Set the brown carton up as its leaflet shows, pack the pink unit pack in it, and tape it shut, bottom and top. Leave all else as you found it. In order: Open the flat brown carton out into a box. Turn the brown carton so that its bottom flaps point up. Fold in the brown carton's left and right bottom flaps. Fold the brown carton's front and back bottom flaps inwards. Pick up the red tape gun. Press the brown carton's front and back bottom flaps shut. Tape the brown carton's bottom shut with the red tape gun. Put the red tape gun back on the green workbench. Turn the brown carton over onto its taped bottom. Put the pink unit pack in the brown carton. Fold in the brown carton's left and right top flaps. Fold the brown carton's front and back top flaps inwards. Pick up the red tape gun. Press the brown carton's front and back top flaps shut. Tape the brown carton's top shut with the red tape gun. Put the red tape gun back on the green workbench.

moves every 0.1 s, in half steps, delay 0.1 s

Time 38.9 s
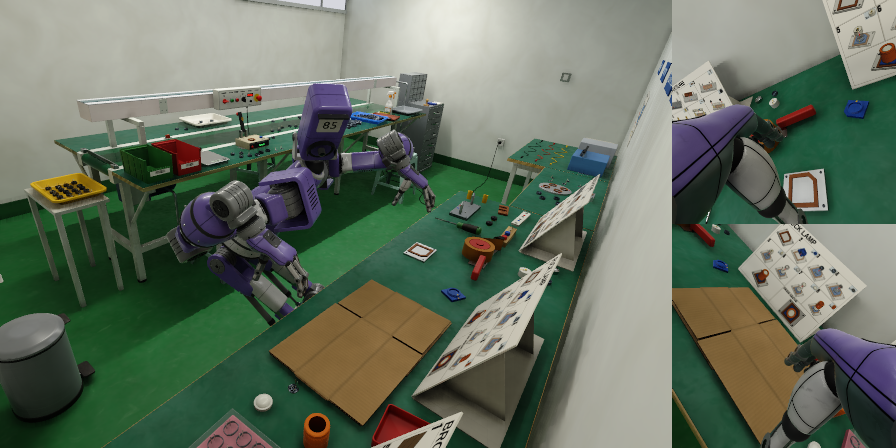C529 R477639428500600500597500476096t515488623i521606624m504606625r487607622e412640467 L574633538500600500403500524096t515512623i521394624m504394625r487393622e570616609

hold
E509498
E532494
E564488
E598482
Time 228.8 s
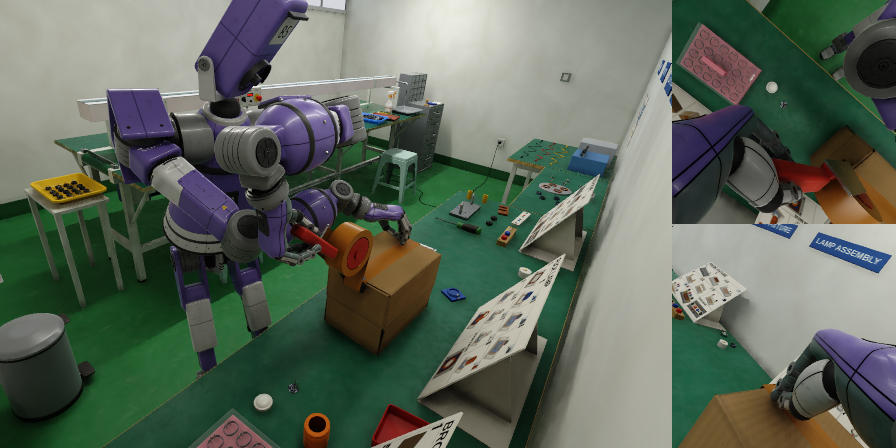C529 R556633481551586498586449496000t513548622i521548625m504551626r488547621e458610428 L493592396570548553536412532016t517474625i522442626m504444625r488453620e505547440

L505504505520500482500
L505504505520500482500e463504488
R500510494e498502499 L505502505515500485500m502514494
hold
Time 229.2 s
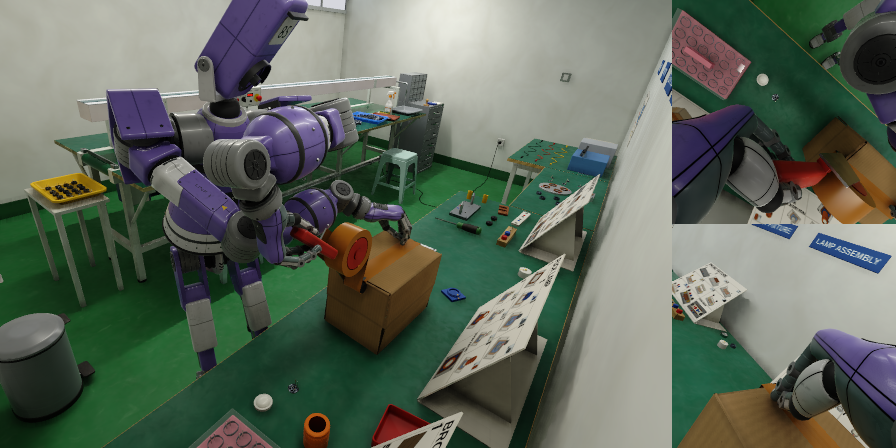C529 R556633481551586498586449496000t513548622i521549625m504552626r488547621e458610428 L493592396574539556530408524017t516473624i522439626m503442626r488454620e500548437

L508496506
Lt496467487i497522491r500499500
hold
hold
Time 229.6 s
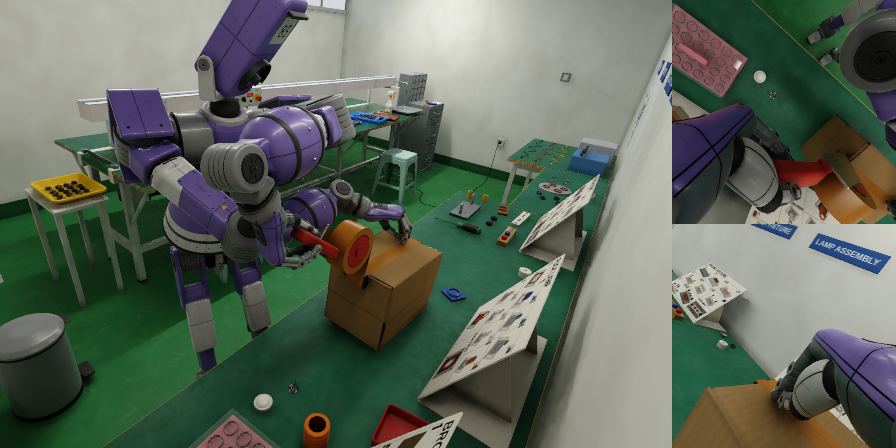C529 R556633481551586498586449497000t512548622i521549625m504552626r488547621e458610428 L494592396574537556529407523018t516473624i521439626m504441626r488454620e499547437

R494514487 Li501524490r500501500
R486512479
R482512472
R480510472 Li504525490r500499500
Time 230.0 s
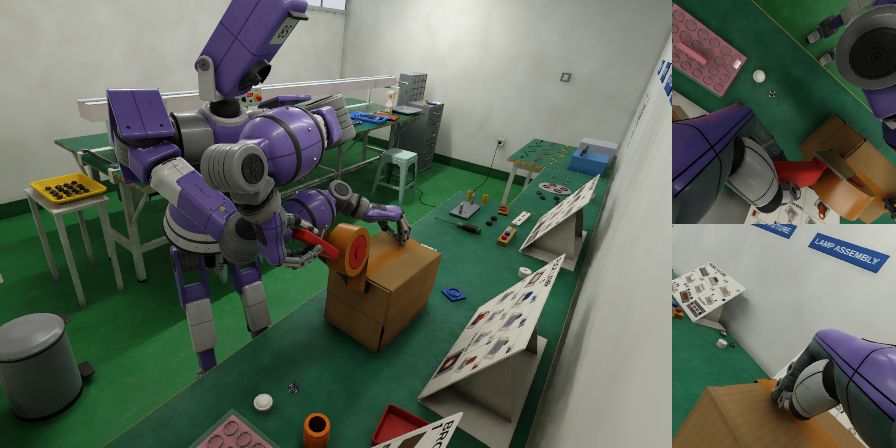C529 R555633479551586498586449497000t513548622i521549625m504552626r488547621e457611426 L494592396574537556528407523018t516473624i515438626m504441626r488454620e498547437

R480510474
R480508474 Lt495468487i501524491m500516493
R480510472 Li493519493m500518492r500501500
R480512472e484500471
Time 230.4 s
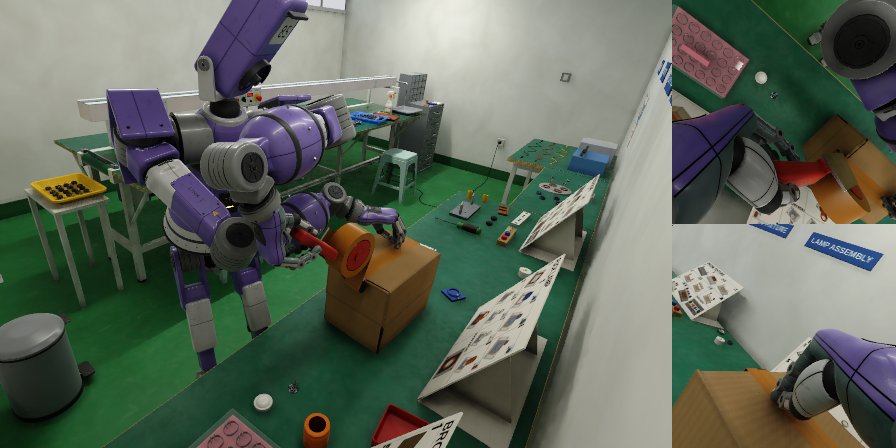C529 R551633475551586498586449496000t512548622i521549625m504552626r488547621e453612421 L493592396574538556529407524019t514473624i530440626m505439627r488453620e499547437

R480510472 Lt499468488i492520493
R480510474 Li494525490r500499500
R480510474
R481510476 Lt500469488i498527489m500518492
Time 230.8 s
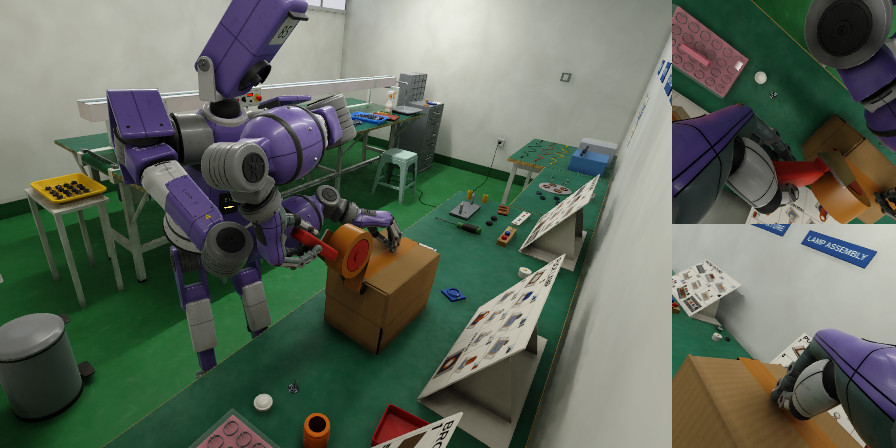C529 R547633470551586498586449496000t512548622i521549625m504552626r488547621e450612416 L493592396574537556529407524019t513472624i522437627m505439627r488454620e499547437

R487510483 Lt502468488i503528489m500519492
hold
R498510494 Lt501469488i500526489r500501500
Lt501469488i499525490
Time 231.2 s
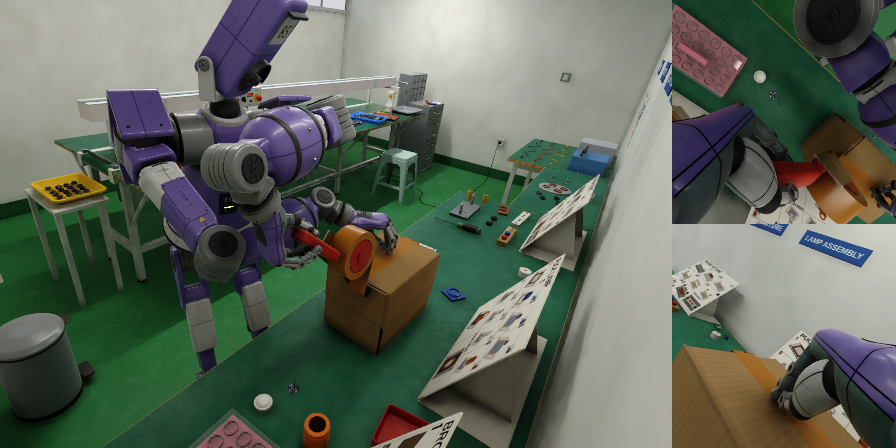C529 R544633467551586498586449496000t513548622i521549625m504552626r488547621e448613413 L494592396574537556529407523019t513472624i521437627m505439627r488453620e499547437

hold
L502498501502498499500e507510502
L501496502495498505500e521510507
L501498502494498508500t502469488i499526489r500499500
L496496501494500508500
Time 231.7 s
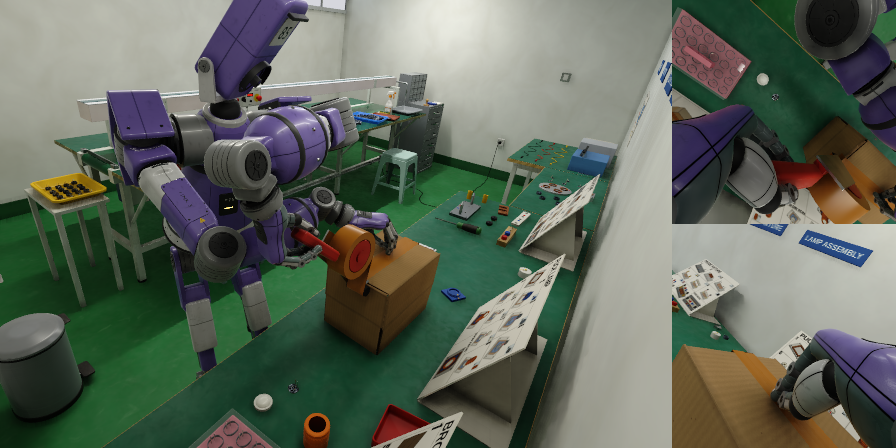C529 R544633467551586498586449496000t512548622i521549625m504552626r488547621e448613413 L494592396573541555531409526018t513472624i521438627m505439627r488454620e502548438

L490502503495498505500
L486498508495498504500t504469488i500526489m500518491r500501500
L483498513
L483500513
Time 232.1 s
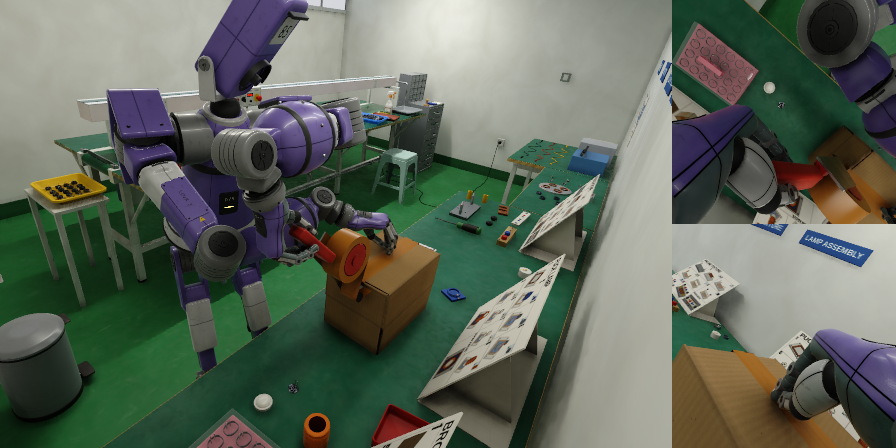C529 R544633467551586498586449496000t512548622i521549625m504552626r488547621e448612413 L492592397570549553536413532018t513473624i519439627m505440627r488454620e505547440

L488500510501498498500t504469488r500499500
hold
hold
hold
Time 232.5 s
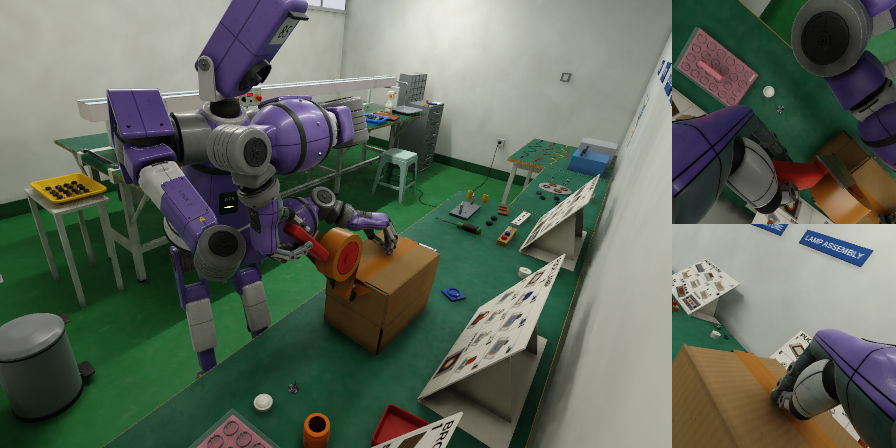C529 R544633467551586498586449496000t512548622i521549625m504552626r488547621e448612413 L489593399569549553536413534018t514473624i519438627m506440627r488454620e506547440

L501498502510500491500
L502498506516500483500
L502500506519502480500e466502489
L501502504516502483500e467494493
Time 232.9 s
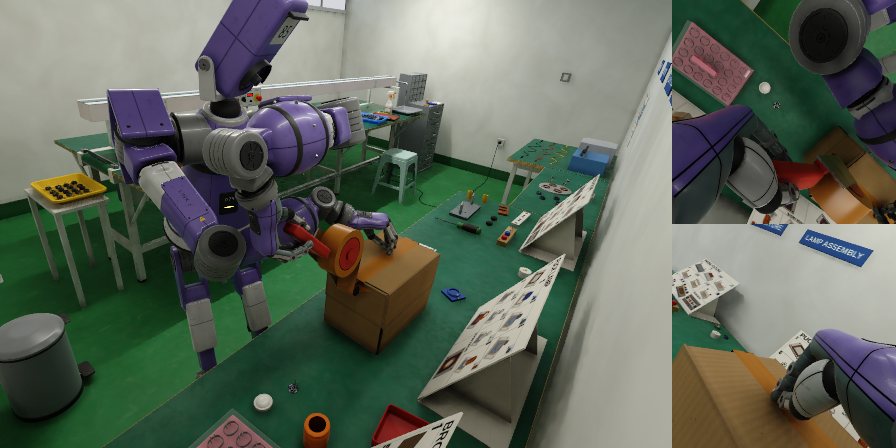C529 R544633467551586498586449496000t512548622i521549625m504552626r488547621e448612413 L490592400571543555532410529018t514473624i519438627m506440627r488453620e504547439

L501504502513500488500
L503508503512500490500t502469489i501525490m499519491r500501500
L505514505510500491500
L505518505
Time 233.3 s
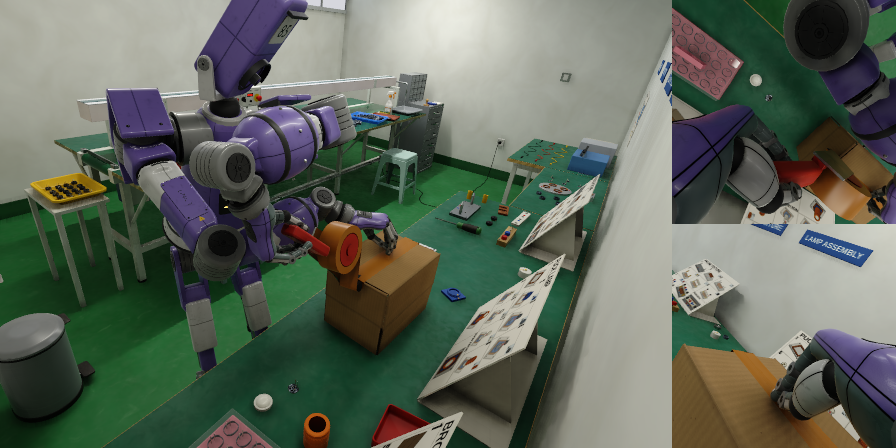C529 R544633467551586498586449496000t512548622i521549625m504552626r488547621e448612413 L489593399574535557527406523019t517473624i522437627m504440627r488453620e499547437

L506522507t499469489i493522492m503517492
L504526507510498493500t498472490m503508496r500499500
L504526507
L504526505t498476491i491528490e498526494
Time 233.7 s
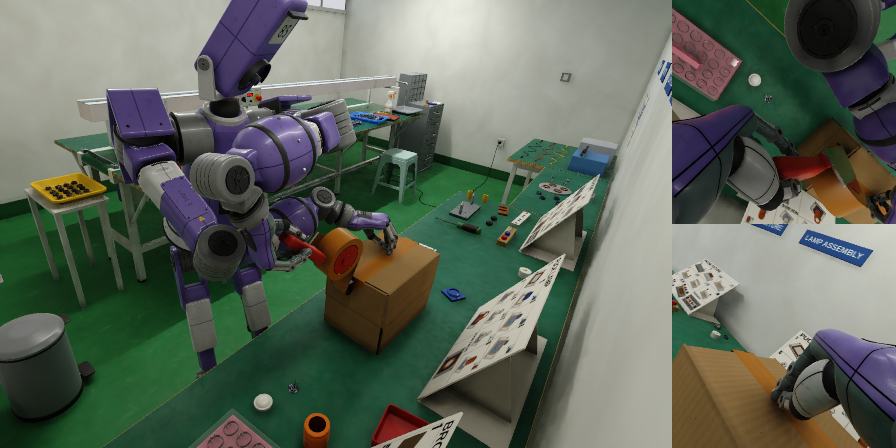C529 R544633467551586498586449496000t512548622i521549625m504552626r488547621e448612413 L489597400574534557526406523013t519468623i529433628m502447625r488454620e499549437

L504526505508502492500
L504524505
L503512503i491531489r500501500
hold
